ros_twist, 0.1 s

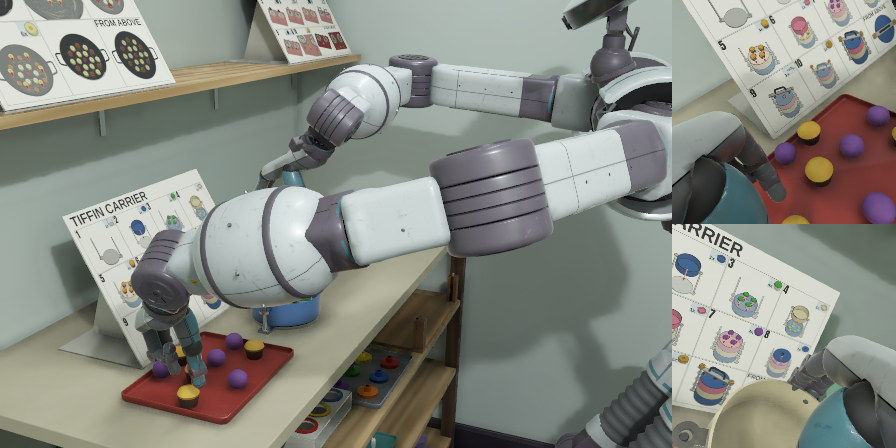R 722 68 205, 2 0 -100, 87 -49 1, 119, tips 23 -27 145, 30 133 152, 6 131 155. L 761 455 67, -20 -18 -96, -86 51 9, 28, tips 21 -25 153, 22 -92 155, 9 -54 93. Base. Camera 280 1416 635, 23 -93 -29, -97 -24 1

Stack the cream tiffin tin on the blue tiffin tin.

right_twist: {linear: {x: 0.000, y: 0.000, z: -0.026}, angular: {x: 0.00, y: 0.00, z: 0.00}}
right_gripper: {position: 0.119}
right_thumb: {thumb_x: 0.000, thumb_y: 0.000, thumb_z: 0.000}
right_index: {index_x: 0.000, index_y: 0.000, index_z: 0.000}
right_middle: {middle_x: 0.000, middle_y: 0.000, middle_z: 0.000}
left_twist: {linear: {x: 0.000, y: 0.000, z: 0.000}, angular: {x: 0.00, y: 0.00, z: 0.00}}
left_gripper: {position: 0.028}
left_thumb: {thumb_x: 0.000, thumb_y: 0.000, thumb_z: 0.000}
left_index: {index_x: 0.000, index_y: 0.000, index_z: 0.000}
left_middle: {middle_x: 0.000, middle_y: 0.000, middle_z: 0.000}
cmd_vel: {linear: {x: 0.000, y: 0.000}, angular: {z: 0.00}}
